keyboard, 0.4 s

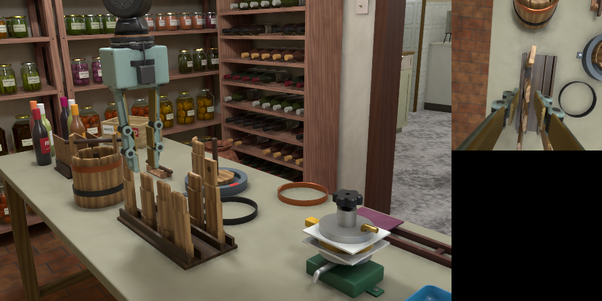R -193 281 920, 0 100 0, 81 0 59, 34. Base. Camera 1243, -1 28 96, 100 4 0

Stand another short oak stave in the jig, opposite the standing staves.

> f37 w2
